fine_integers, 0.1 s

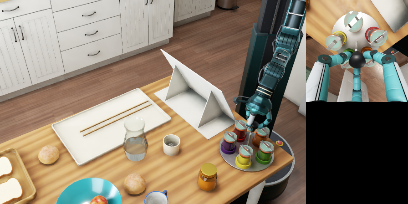R 456 -182 161, -1 0 -100, -81 59 0, 33, tips 0 -24 151, 22 13 151, -21 12 151. Base. Camera 1504 -528 1155, -76 -5 -65, -7 100 0
45628,-18195,16112,14280,-27922,-23,3260,0,-2391,15134,2186,1262,15116,-2134,1232,15147,0,0,0

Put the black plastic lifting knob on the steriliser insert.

45689,-18243,15854,14268,-27947,-19,1784,0,271,13722,-1189,-623,12823,1365,-567,12747,2,0,3
